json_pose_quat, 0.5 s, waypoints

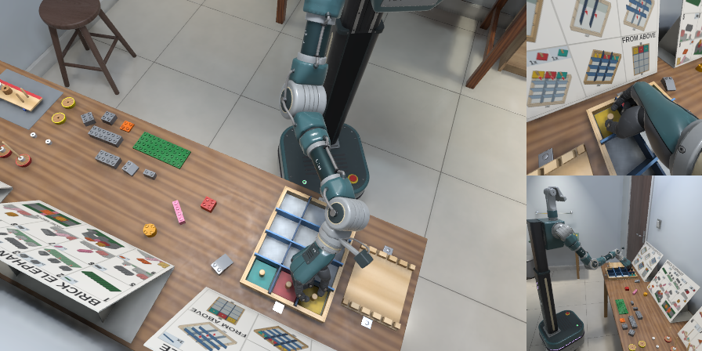R 692 -251 39, 47 16 -86, 25 -97 -5, 10, tips 15 29 124, 15 65 125, 7 44 71, -9 41 64, -21 40 58. Base. Camera 816 -410 901, -46 7 -89, 9 100 3
{"arm": {"position": [0.692, -0.251, 0.039], "rotation": [0.055, -0.959, -0.115, -0.254], "gripper": 0.010, "thumb": [0.015, 0.029, 0.124], "index": [0.015, 0.065, 0.125], "middle": [0.007, 0.044, 0.071], "ring": [-0.009, 0.041, 0.064], "little": [-0.021, 0.040, 0.058]}, "base": [0.000, 0.000, 0.000]}

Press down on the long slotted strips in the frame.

{"arm": {"position": [0.651, -0.246, 0.118], "index": [0.015, 0.064, 0.126], "middle": [0.006, 0.044, 0.073], "ring": [-0.009, 0.040, 0.065], "little": [-0.021, 0.039, 0.059]}}
